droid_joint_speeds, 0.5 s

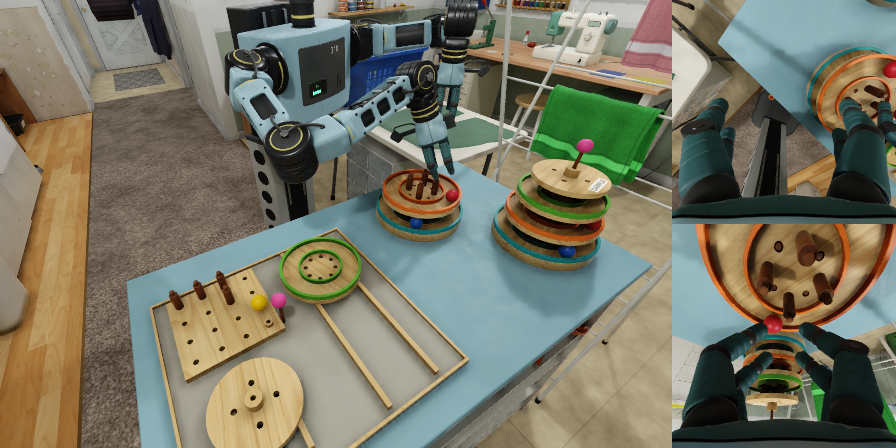R joints 68 29 -65 108 59 -92 -47, 508 -39 163, 36 18 -91, -44 90 0, 32, tips 18 -24 131, 19 24 132, -19 21 131, -19 -21 131. L joints 95 43 -79 111 -82 102 3, 425 137 223, 0 0 -100, 41 -91 0, 112, tips 19 66 131, 19 -66 131, -19 -66 131, -19 66 131. Torso joints 667. Base. Camera 728 -740 555, -48 61 -63, 80 60 -3

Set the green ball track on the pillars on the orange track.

[-0.16, 0.68, 0.21, 0.35, 0.40, -0.05, -0.41, 0.11, 0.000, -0.040, -0.001, 0.000, 0.038, -0.001, 0.000, 0.041, 0.000, 0.000, -0.039, 0.000, 0.00, 0.00, 0.00, 0.00, 0.00, 0.00, 0.00, 0.00, 0.000, 0.000, 0.000, 0.000, 0.000, 0.000, 0.000, 0.000, 0.000, 0.000, 0.000, 0.000, 0.000, 0.000, 0.000, 0.000]
